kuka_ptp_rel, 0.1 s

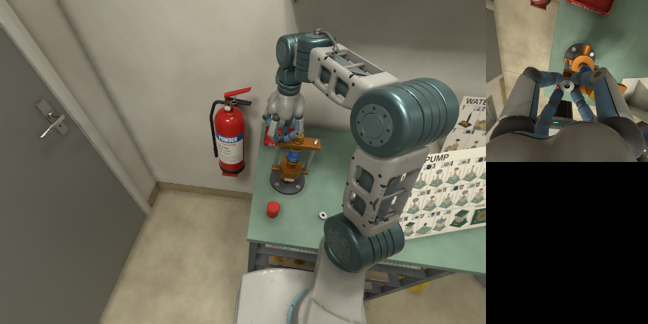R joints 18 -46 9 93 1 77 148, 541 121 1069, 0 0 -100, -51 -86 0, 27, tips 0 -23 157, 23 0 158, 0 23 157, -23 0 157. Torso joints 593. Base. Camera 15 173 1559, 62 8 -78, 13 -99 0

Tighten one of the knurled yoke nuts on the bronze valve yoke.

PTP_REL {A1 0.76, A2 -1.13, A3 0.26, A4 -0.40, A5 0.10, A6 0.07, A7 -12.20}
GRIP(31.0)
SET_index({index_x 1.1, index_y 0.0, index_z -0.1})
